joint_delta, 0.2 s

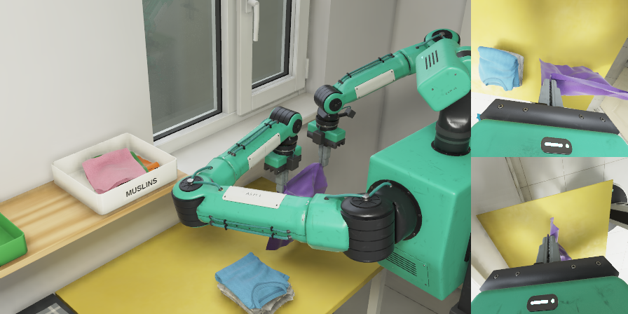R joints 115 38 -119 113 103 -70 -24, 528 -168 1009, 0 1 -100, -100 -2 0, 2. L joints 81 24 -78 108 84 -101 89, 510 37 1010, 1 1 -100, 10 -100 -1, 2. Torso joints 650. Base. Camera -459 1077 1907, 65 -58 -49, -67 -75 0

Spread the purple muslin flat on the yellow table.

R515513501535503495520498 L522508484526527512569502 T506 B500500500
